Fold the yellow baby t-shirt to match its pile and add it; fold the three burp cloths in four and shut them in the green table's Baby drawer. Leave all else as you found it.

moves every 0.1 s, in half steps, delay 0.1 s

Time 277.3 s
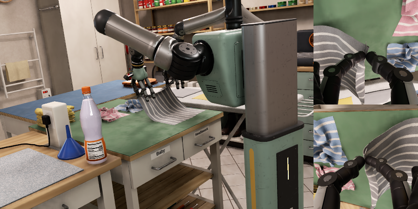C514 R507586717472596507572525436000t500490645i523584642m500507647r477584642e597498687 L466586671491596527428474565000t500509646i523416641m500492648r477416642e453496583

hold
hold
R504498499 L502498499
L504498499
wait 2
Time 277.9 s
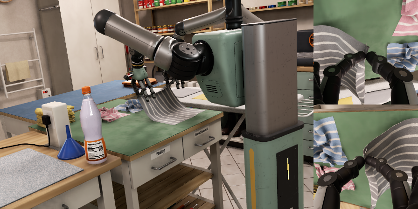C514 R507586717472596507572526436000t500490645i523584642m500507648r477584642e598498687 L466586671491596528428474565000t500509646i523416641m500492648r477416642e453496583

L501498498
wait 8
R503498497
R509498492499500498500 L509498492498500499500
R519498485 L519498485497500497500e504494501
R528500477497500497500 L528500475497498497500
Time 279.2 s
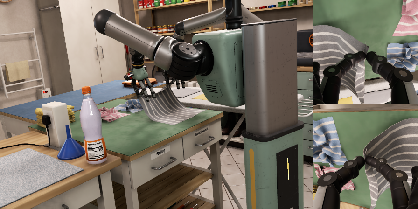C514 R508586716473596506573524436000t500490645i523584642m500507648r477584642e599498687 L467586671491596527428475565000t500509646i523416641m500492648r477416642e453495583

R533500472495500496500 L534500470495498496500
R534502470495500494500 L536502469495500494500
R533504472495500494500 L534504468495500494500
R533506472495500494500e515494500 L532504470495500494500
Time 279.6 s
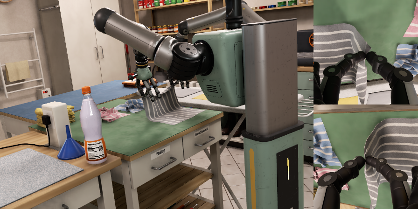C514 R514586711476597504573521435000t500490645i523584642m500507648r477584642e603497688 L474586665494597524427479565000t500509646i523416641m500492648r477416642e453495581

R533506472495500494500 L534504470495500494500
R533508472495500494500 L534508470495500494500
R533510472495500494500 L534512470495500494500
R531514472495500494500 L534514470495500494500e499502502
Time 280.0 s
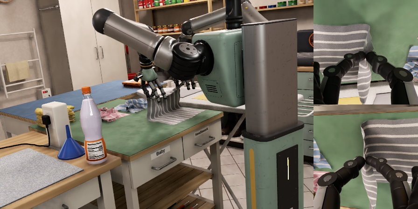C514 R522588705480598500574515434000t500490645i523584642m500507648r477584642e609496688 L482589658498598520426485566000t500509646i523416641m500492648r477416642e452496580

R529516471495500494500 L532516470495500494500
R531518472495500494500 L531518472495500494500
R531520473495500496500 L531520472495500494500
R528522475495500496500 L531520473495500494500
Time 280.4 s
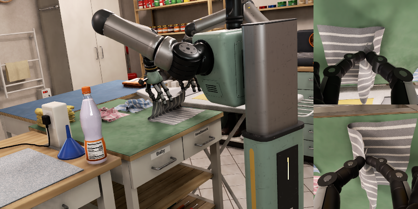C514 R528592699483599497574511434000t500490645i523584642m500507648r477584642e611497689 L488592653501598518425489566000t500509646i523416641m500492648r477416642e451496580

R528522477495500494500 L530522475495500494500
R528526477494500492500 L528526475493500494500
R525528478493500494500 L526528474493500494500
R523530478495500494500 L526530476495500494500
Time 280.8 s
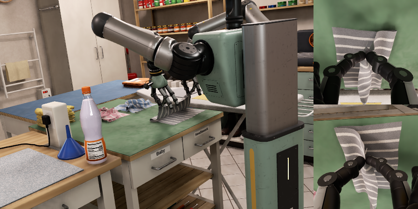C514 R534598694488599492575504433000t500490645i523584642m500507648r477584642e614500691 L495598647506599513425496566000t500509646i523416641m500492648r477416642e450500582

R523530479495500494500e499510504 L525530478497500495500
R523534479 L523532478497500497500e501514513
R520532483 L520532481
R519532485 L517532484
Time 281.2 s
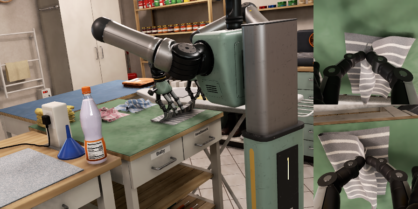C514 R539605690491599490575500433000t500490645i523584642m500507648r477584642e615503692 L500605642509599510425500566000t500509646i523416641m500492648r477416642e450504584

R516530488 L517530486
R511524491 L512524489
R507516492 L507518492
R504508495 L504508495
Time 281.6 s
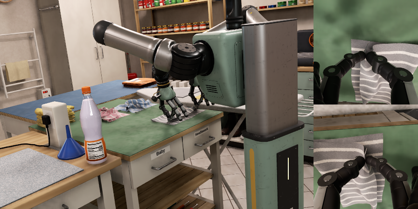C514 R542611688491599490575500433000t500490645i523584642m500507648r477584642e616505693 L503611640509599510425500566000t500509646i523416641m500492648r477416642e450506586

hold
L501498496
hold
hold
hold
